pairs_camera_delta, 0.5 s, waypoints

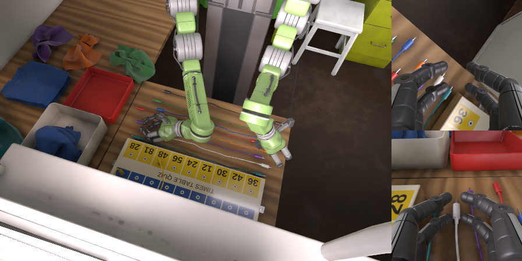R -195 -10 1037, -85 -2 52, 30 -84 46, 11, tips 18 -14 146, 18 13 146, -18 13 146, -18 -14 145. L 287 86 900, 48 54 70, 32 63 -71, 26, tips 18 21 147, 18 -21 147, -18 -21 147, -18 21 146. Base. Camera 942, 2 -48 -88

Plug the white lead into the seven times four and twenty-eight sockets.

R: position x=+0 y=+5 z=+8 rotation rx=-0.1 ry=+0.0 rz=-0.3 grip=+4 thumb thumb_x=+0 thumb_y=-2 thumb_z=+1 index index_x=+0 index_y=+3 index_z=+1 middle middle_x=+0 middle_y=+3 middle_z=+1 ring ring_x=+0 ring_y=-1 ring_z=+2 | L: position x=+0 y=+0 z=+0 grip=+1 thumb thumb_x=+0 thumb_y=+0 thumb_z=+0 index index_x=+0 index_y=+0 index_z=+0 middle middle_x=+0 middle_y=+0 middle_z=+0 ring ring_x=+0 ring_y=+0 ring_z=+0 | base forward=+0 left=+0 turn_left=+0.0
